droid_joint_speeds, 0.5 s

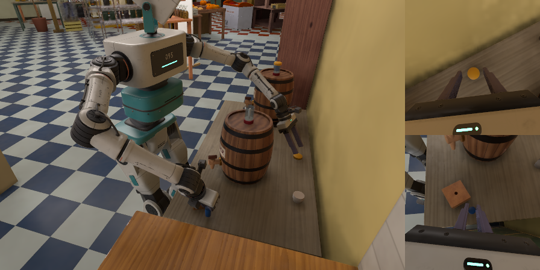R joints 79 51 -114 79 -57 48 -84, 479 -237 62, -1 48 -88, 100 4 1, 22. L joints 66 41 -94 63 64 -35 31, 670 324 54, 54 -5 -84, -9 -100 0, 64. Torso joints 356. Base. Camera 799 -785 787, -45 71 -54, 85 53 -1

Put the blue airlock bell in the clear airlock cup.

[0.44, 0.06, 0.01, 0.38, -0.11, 0.21, 0.48, 0.86, 0.00, 0.00, 0.00, 0.00, 0.00, 0.00, 0.00, 0.50, 0.001, 0.000, 0.000, 0.000]
